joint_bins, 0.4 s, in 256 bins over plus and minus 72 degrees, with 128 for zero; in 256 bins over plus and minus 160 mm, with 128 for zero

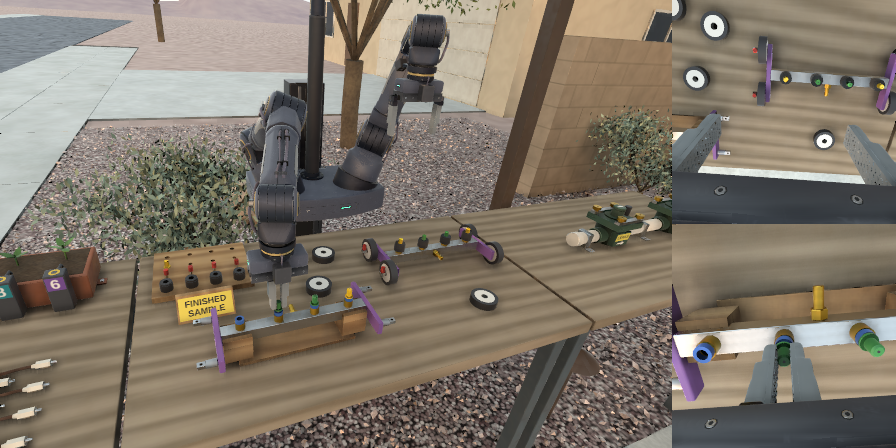R joints -10 65 -44 46 20 73 -17, 651 -284 122, 0 0 -100, -1 100 0, 11. L joints -28 19 1 76 -18 96 29, 430 113 408, 0 0 -100, 0 100 0, 110. Torso joints 592. Base. Camera 1260 -419 641, -82 34 -47, 35 93 6

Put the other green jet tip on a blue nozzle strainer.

128 129 128 128 128 127 128 17 128 128 128 128 128 128 128 255 128 128 128 128
